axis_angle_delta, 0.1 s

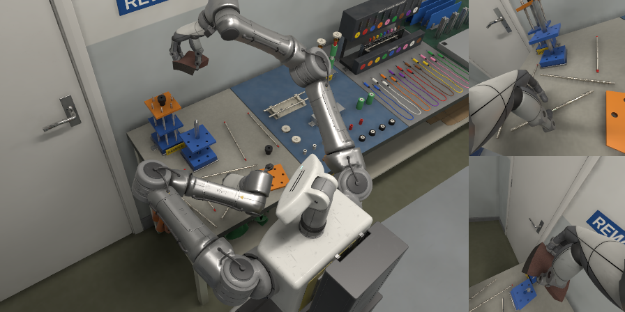R 645 -42 508, -7 13 -99, 88 47 0, 36, tips 13 20 135, 25 73 136, 7 71 136, -11 74 132. L 429 -69 34, 8 -20 -98, -93 -37 0, 9, tips 17 -33 122, 18 -68 123, 7 -47 80, -11 -43 71. Base. Camera -240 538 1362, 47 -42 -78, -65 -76 1

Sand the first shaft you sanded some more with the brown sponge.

right position: 0.0 0.0 0.0; gripper: 2.2; thumb: 0.1 0.9 0.0; index: 0.0 -0.3 -0.1; middle: 0.0 -0.4 -0.1; ring: 0.0 -0.2 0.0
left position: 0.1 0.1 -0.8; thumb: 0.0 0.1 0.0; index: 0.0 0.0 0.0; middle: 0.0 0.0 0.0; ring: 0.0 0.0 0.0
base: 0.0 0.0 0.0
